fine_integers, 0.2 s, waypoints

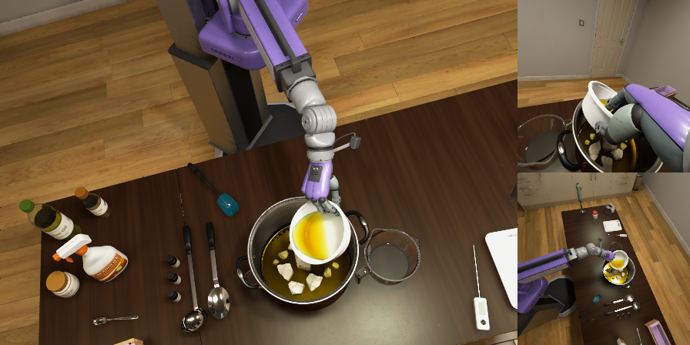R 570 -423 275, 46 -7 -88, 5 -99 11, 0, tips 15 41 121, 23 58 122, 4 52 123, -8 29 64, -17 31 56. Camera 766 -802 1328, -35 31 -88, 83 54 -14
57025,-42340,27489,29605,1054,7211,0,1525,4093,12144,2319,5787,12178,354,5160,12298,-795,2872,6383,-1719,3123,5617

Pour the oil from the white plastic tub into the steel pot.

56515,-42725,28166,30130,577,10091,0,1633,5985,11245,2168,5116,11991,511,3941,11612,-817,2899,6267,-1661,3129,5685
